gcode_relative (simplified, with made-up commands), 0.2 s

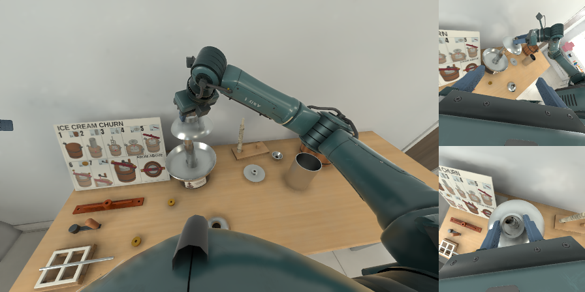R 540 28 1154, 52 29 -80, 50 -87 0, 47. L 351 329 1273, 45 -76 -46, -67 -63 38, 110. Base. Head -8 44. Camera 111 -11 1414, 71 -10 -69, -14 -99 0

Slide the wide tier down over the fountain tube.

T1 G91 G1 X9.5 Y15.7 Z-11.8 A0.1 B-0.1 C-0.2 S37.2
